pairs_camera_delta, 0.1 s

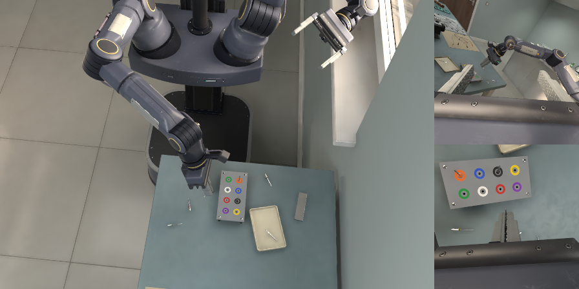R -25 133 1470, 26 70 67, -15 71 -69, 1. L 258 -268 1424, -74 60 -30, -62 -78 -2, 110. Camera 1396, 2 -51 -86

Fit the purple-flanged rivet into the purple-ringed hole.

R: position x=+12 y=+8 z=-9 rotation rx=-1.4 ry=+15.0 rz=-2.1 grip=+3 | L: position x=+0 y=+0 z=+0
